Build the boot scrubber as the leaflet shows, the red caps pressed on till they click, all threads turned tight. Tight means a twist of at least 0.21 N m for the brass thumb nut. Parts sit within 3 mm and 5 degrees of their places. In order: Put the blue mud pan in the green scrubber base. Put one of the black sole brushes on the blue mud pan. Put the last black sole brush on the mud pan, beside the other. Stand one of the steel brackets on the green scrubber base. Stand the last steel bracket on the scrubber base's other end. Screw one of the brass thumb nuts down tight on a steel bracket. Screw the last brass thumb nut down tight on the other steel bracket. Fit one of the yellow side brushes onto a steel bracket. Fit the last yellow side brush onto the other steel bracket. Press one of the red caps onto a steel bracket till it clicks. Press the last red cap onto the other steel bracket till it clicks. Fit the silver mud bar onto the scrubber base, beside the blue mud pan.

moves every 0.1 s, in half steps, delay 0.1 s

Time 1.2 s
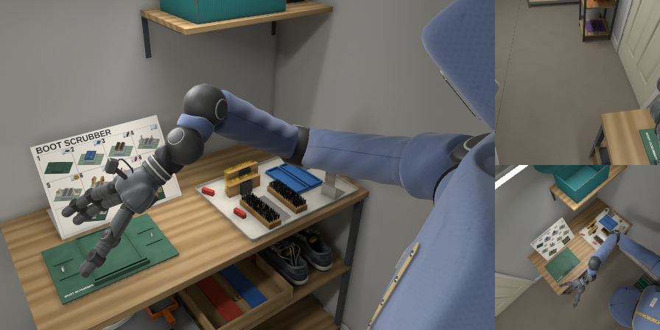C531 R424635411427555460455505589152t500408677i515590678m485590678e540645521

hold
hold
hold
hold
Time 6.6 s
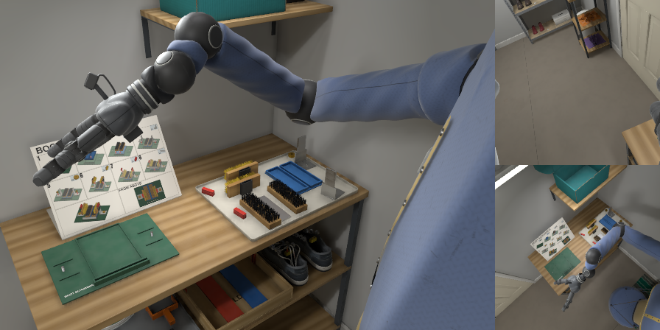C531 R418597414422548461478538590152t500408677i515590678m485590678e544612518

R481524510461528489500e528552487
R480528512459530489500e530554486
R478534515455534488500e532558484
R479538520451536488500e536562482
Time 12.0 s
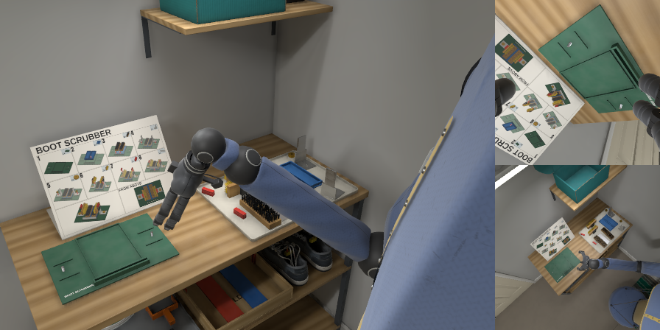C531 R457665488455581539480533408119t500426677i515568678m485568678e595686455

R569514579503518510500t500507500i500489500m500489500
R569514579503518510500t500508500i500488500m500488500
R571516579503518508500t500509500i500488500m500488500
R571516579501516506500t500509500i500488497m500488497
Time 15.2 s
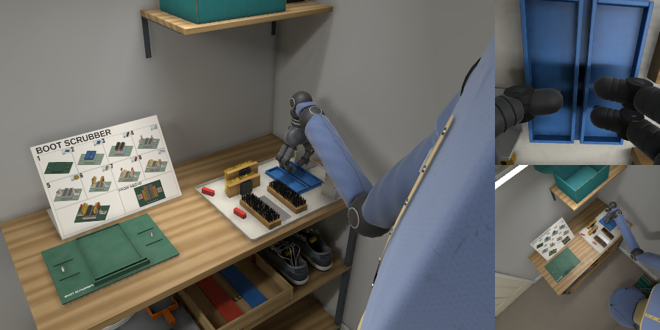C531 R550710601498600498420497441026t500475659i515523660m485523660e587674479

hold
R500496500
hold
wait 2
R499512492
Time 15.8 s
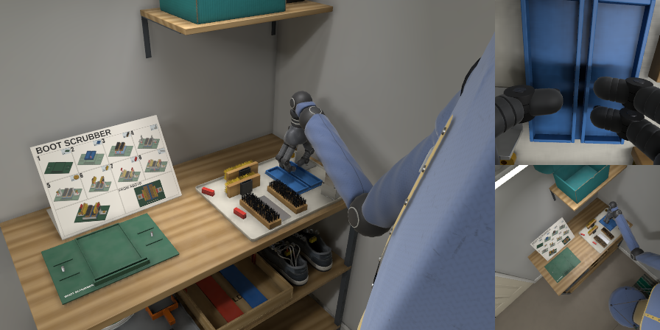C531 R549710601498600498420497441026t500475659i515523660m485523660e587674480

R498528488500498502500
R498536488
R499534494
R498526498
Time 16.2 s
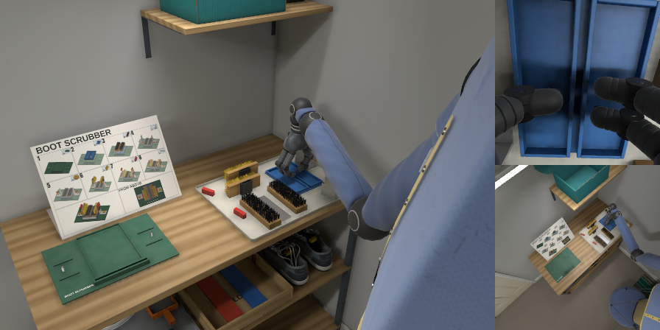C531 R549718600497600498420496440026t500475659i515523660m485523660e587675477

R500516498
R501506496
R501502496
hold
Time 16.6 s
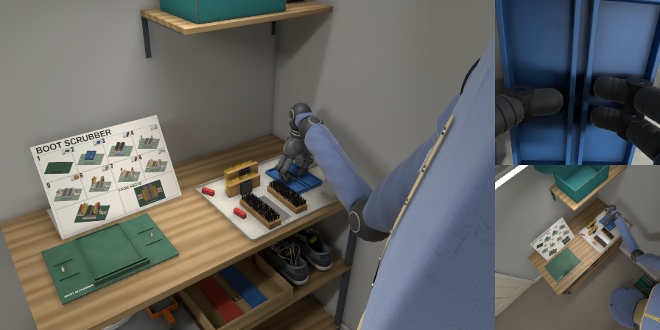C531 R549721600497600498420496440026t500475659i515523660m485523660e587675477

R500498498
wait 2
Rt500505500i500495500m500495500
hold
Rt500505500i500495500m500495500
Rt500503500i500495500m500495500
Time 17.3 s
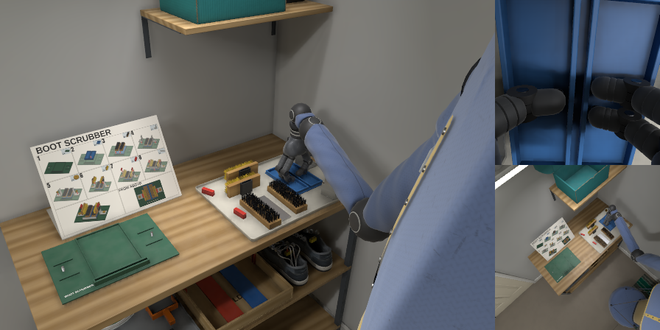C531 R549721600497600498420496440018t500479658i515520660m485520660e587675477

Rt500502500i500500499m500500499
Rt500500499i500498499m500498499
Rt500504497i500495497m500495497
R500498498t500508495i500490496m500491496
Rt500509494i500491495m500491495
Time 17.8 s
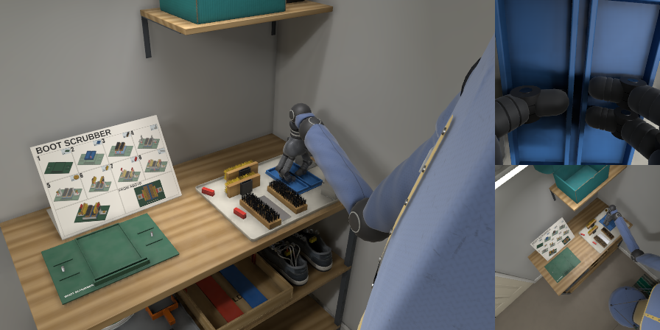C531 R549721600497600498420496440013t500481657i515517660m485517659e587675477

Rt500510495i500490496m500490496
hold
R501496496
Rt500510495
hold
R500498498
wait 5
R501496496
R501494496
R501492496
hold
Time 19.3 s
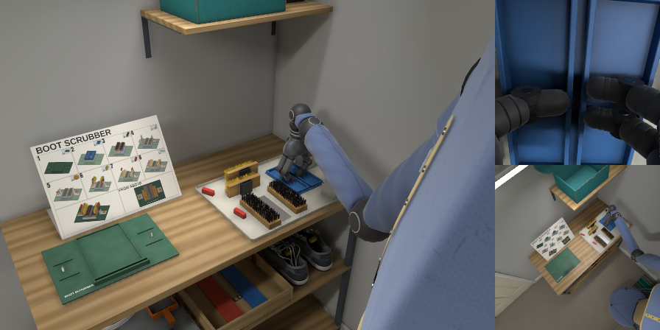C531 R549721600497600498420496440013t500481658i515516660m485516660e587675477

R500490498
R500488498
R500482498
R500474498
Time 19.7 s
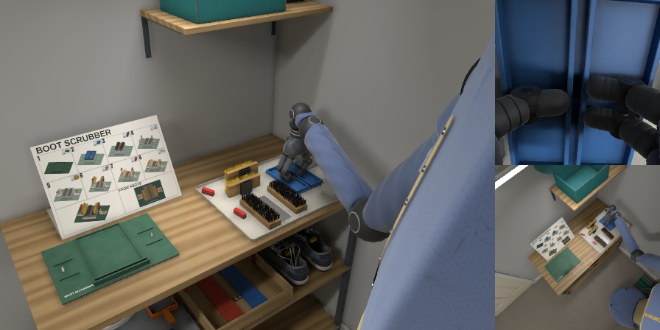C531 R549720600497600498420496440013t500481658i515516660m485516660e587675477

R498454498502500500500
R495434493
R478420481504500502500
R460418469505500505500
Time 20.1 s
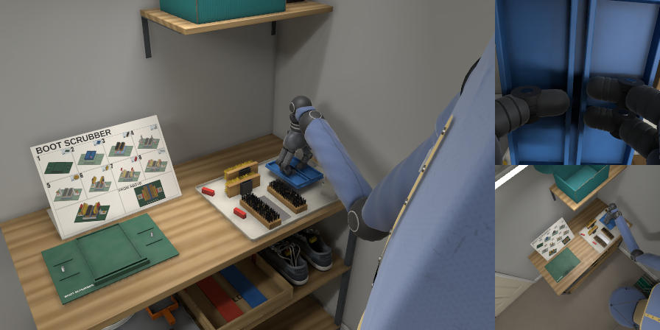C531 R548710599496600499420497440013t500481658i515516660m485516660e585675477

R436440452507500507500
R421464442507502507500
R414484435507500507500
R414490435507500509500
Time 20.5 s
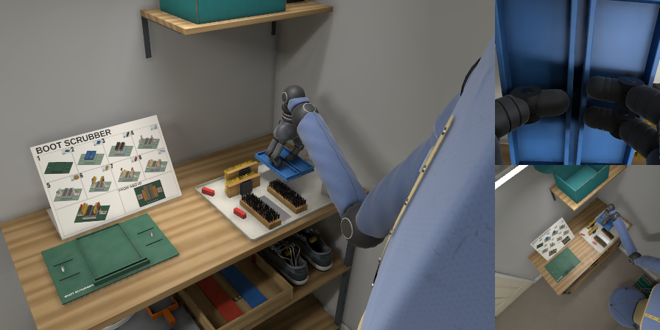C531 R533699589492600505420496440013t500481658i515516660m485516660e579678468

R414492435507500509500
R412492432507500509500
R412492434507500509500e485512458
R412492434507500509500
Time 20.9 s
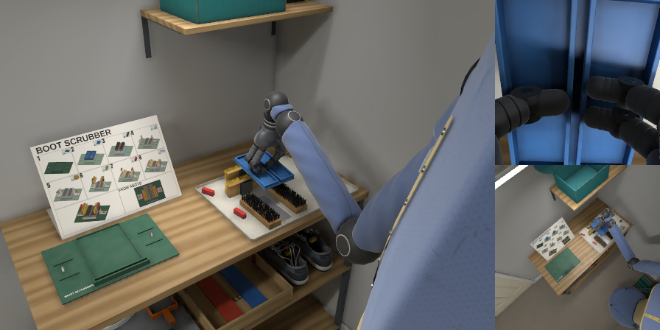C531 R514698575486598511420495440013t500481658i515516660m485516660e575681457

R414492435507500509500
R414494435505500509500
R412498434503500506500
R412498434503500504500
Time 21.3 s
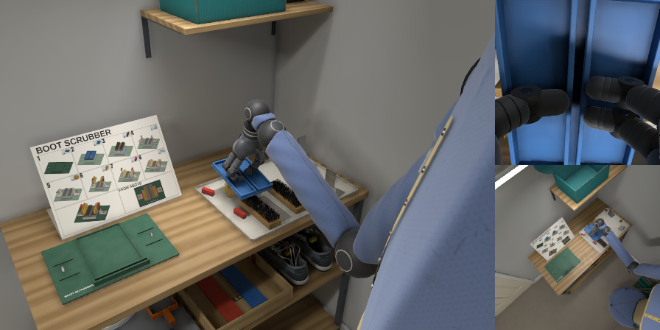C531 R494697562481597515420493440013t500481658i515516660m485516660e573683450

R414500435
R412500434
R412502434500500502500
R411504436
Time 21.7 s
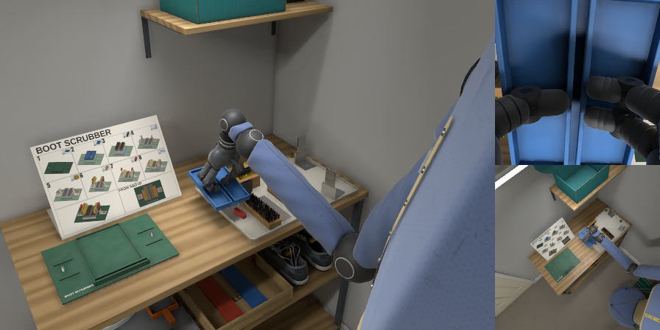C531 R475698548480597517420494440013t500481658i515516660m485516660e571683448

R411506436498500500500
R413506437496500499500
R413508437494500497500
R411510436494500497500
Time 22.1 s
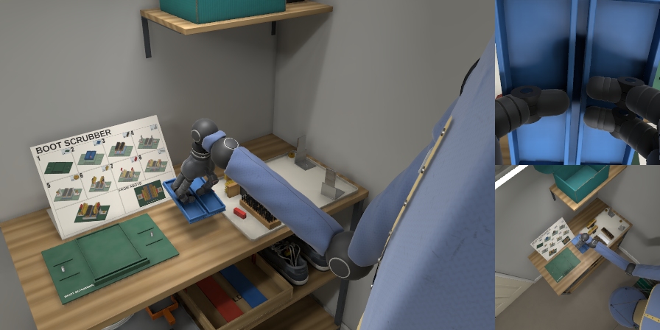C531 R456701535481597515420493440013t500481658i515516660m485516660e564680449

R411512436495500495500
R412512434493500495500
R413514437491500493500
R415516437491500493500
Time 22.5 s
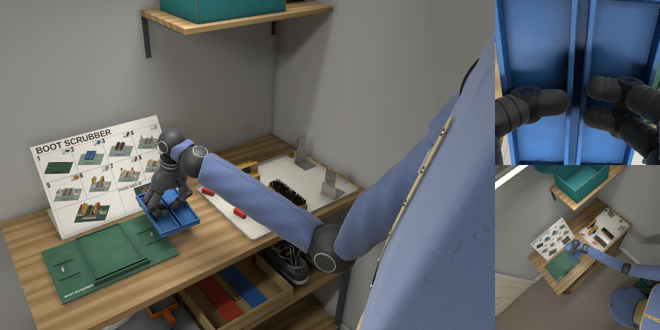C531 R436705521486598510419494441013t500481658i515516660m485516660e552675450

R411514436491500493500
R413514439491502493500
R413514439493502493500
R421514442493500495500
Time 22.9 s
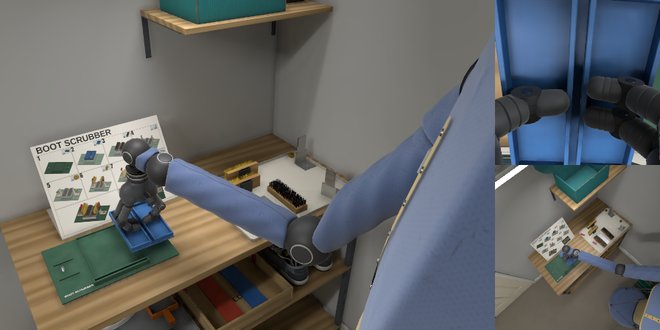C531 R417709508492600504418496442013t500481658i515516660m485516660e536665448

R430514447493498495500
R441516456495500495500
R458520468496500498500
R474522479498500500500
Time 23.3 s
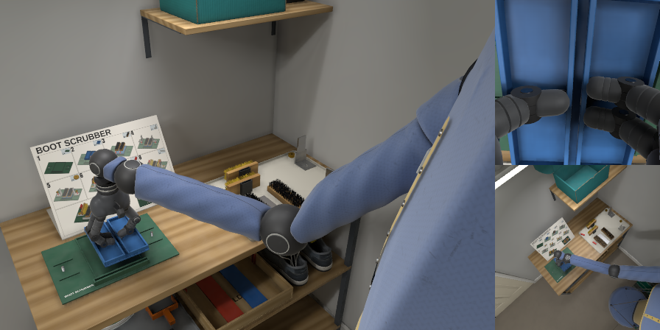C531 R403714498497600499418497442013t500481658i515516660m485516660e524657446

R487514488
R497500496
hold
hold
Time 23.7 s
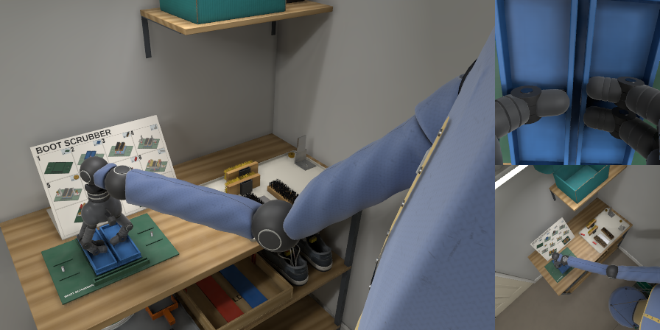C531 R400717496497600498418497442013t500481658i515516660m485516660e522656445

hold
hold
R502496498
hold
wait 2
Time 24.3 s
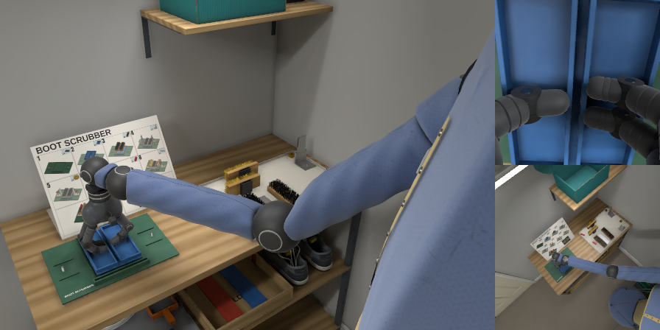C531 R400717496497600498418497442013t500481658i515516660m485516660e523656445

R500496500
R498498504
R493500505500500498500
R494502503
R498502500
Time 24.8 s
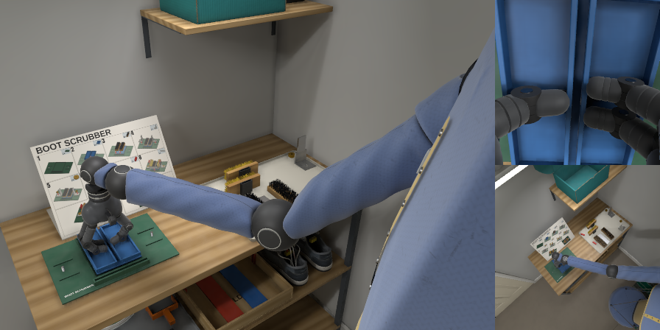C531 R399717497498600498418497442013t500481658i515516660m485516660e521654447

R502504498
R502504498
R500504498
R501504496
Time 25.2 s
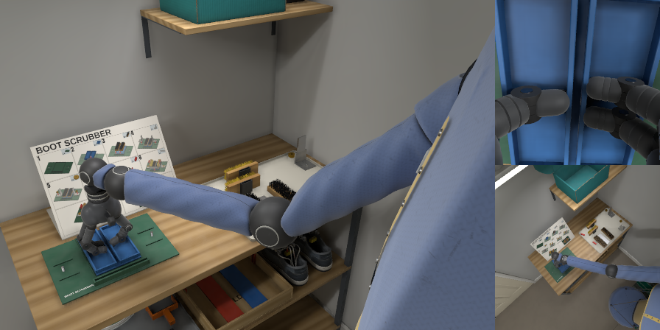C531 R399719498498600498418497442013t500481658i515517660m485516660e521654447

R502504498
R502502498
hold
hold
R500498498t500506497i500494497m500494497
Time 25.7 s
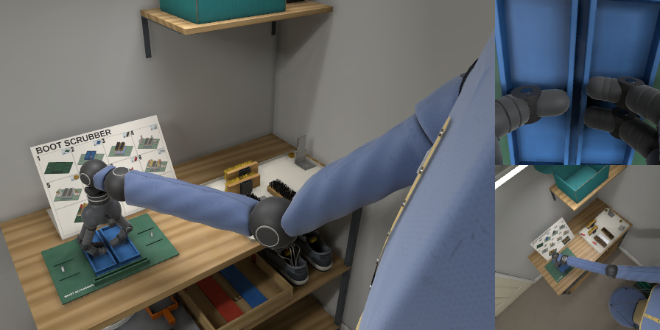C531 R399720498498600498418497442013t500481658i515517660m485516660e521654447

R500496498t500501500i500499500m500499500
R500494498t500499500i500501500m500501500
Rt500498500i500502500m500502500
R500490498t500497500i500503500m500503500
R500484498
R500468498i500503500m500503500
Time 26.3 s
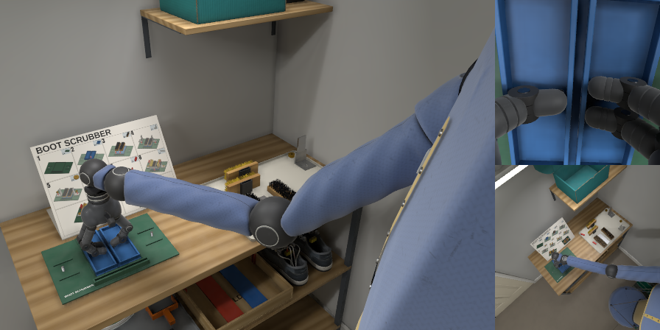C531 R399719498498600498418497442019t500478658i515519660m485519660e521654447

R502452498
R502450498
R501458496
R501474496
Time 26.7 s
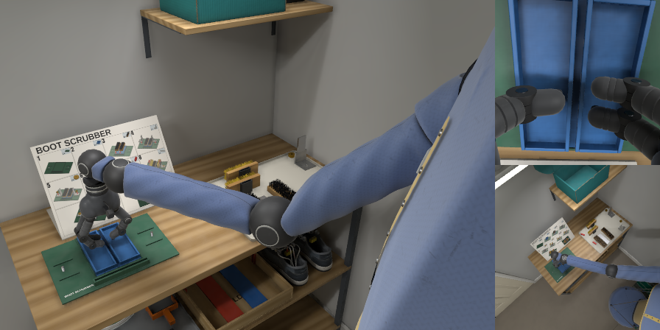C531 R399710498498600498418497442022t500477658i515522660m485521660e521654447

hold
hold
hold
Rt500500501
Rt500492508i500508507m500508507
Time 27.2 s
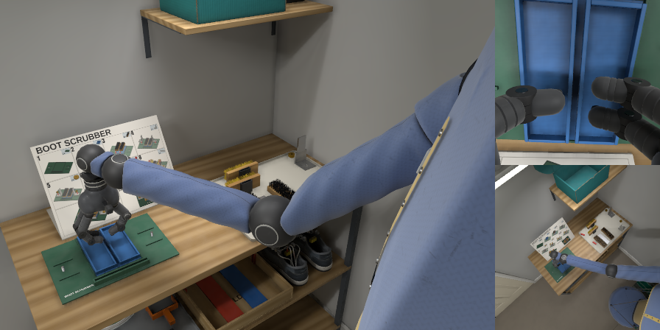C531 R399708498498600498418497442022t500477658i515522660m485521660e520654447

Rt500472519i500529518m500529518
Rt500449520i500547519m500547519
Rt500447510i500553510m500553510
Rt500463501m500537502
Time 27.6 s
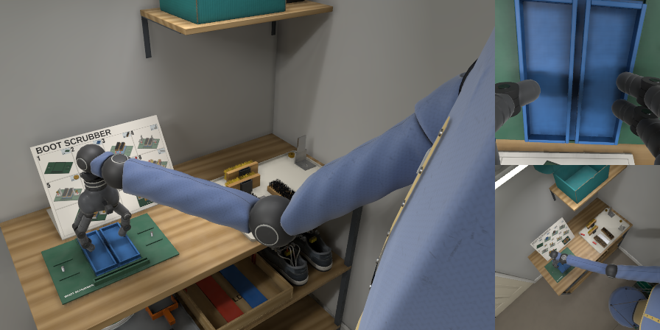C531 R399708498498600498418497442114t500430680i515567681m485566681e520654447

Rt500478496i500521498m500521498
Ri500511498m500511498
hold
Ri500503499
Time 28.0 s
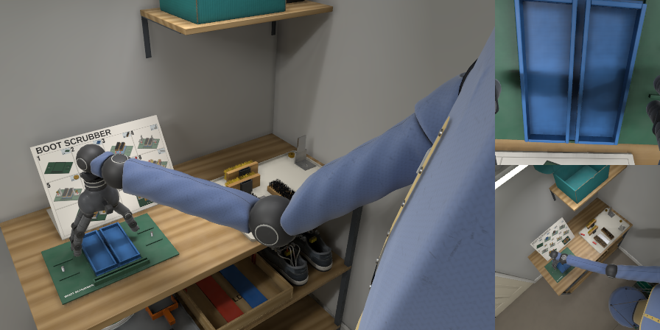C531 R399708498498600498418497442152t500409677i515589678m485589679e520654447

hold
hold
hold
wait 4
Re491486511
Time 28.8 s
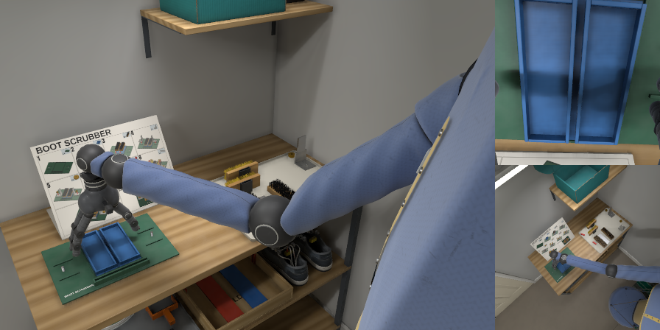C531 R399708498498600498418497442152t500408676i515590678m485590678e520654447

hold
Re486482514
hold
R500496498e484480514
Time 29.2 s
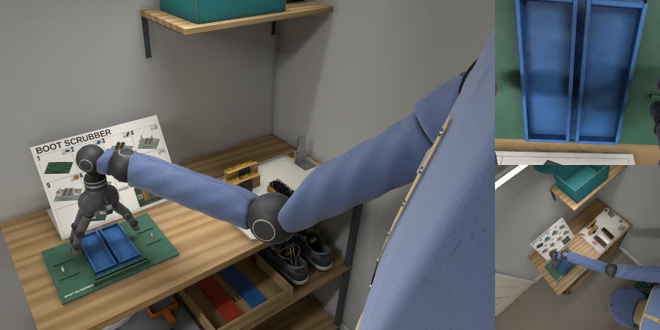C531 R399708498498600499418498442152t500408676i515590678m485590678e519652448

Re484476518
Re484476518
Re485476520
Re483474522
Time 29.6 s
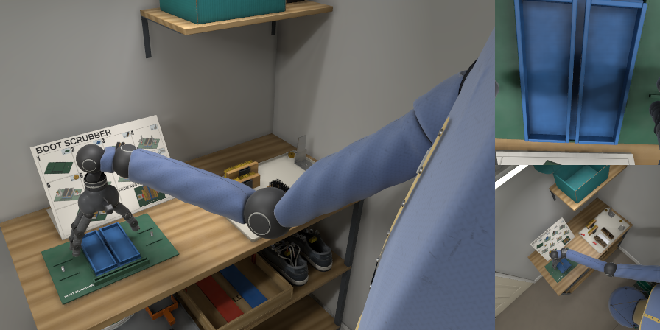C531 R399708498498600499418498442152t500408676i515590678m485590678e517649451

Re483472524
Re485470526
Re484468528
Re484466532
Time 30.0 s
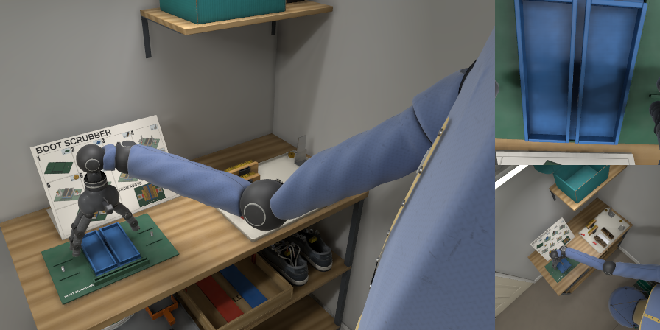C531 R399708498498600499418497442152t500408676i515590678m485590678e515645454

Re484466534
Re483462536
Re485460538
Re485458540
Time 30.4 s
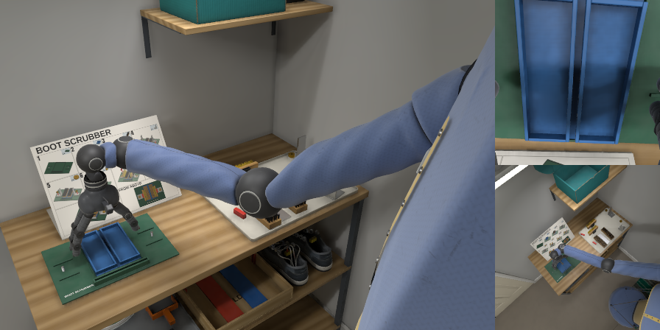C531 R399708498498600499418497442152t500408676i515590678m485590678e512639459

Re487456543
Re489458543
Re489456543
Re489458541
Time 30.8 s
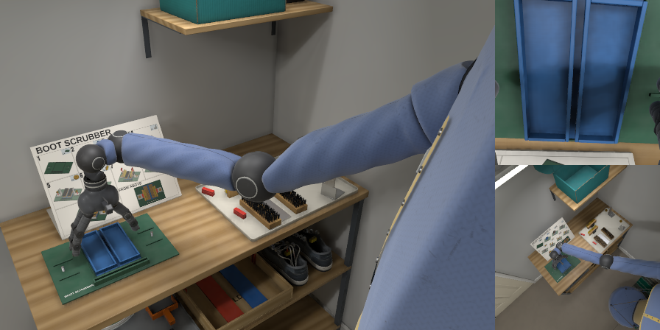C531 R399709498498600499418498442152t500408676i515590678m485590678e510633466

Re491458539
Re492460535
Re492460533
Re492460531
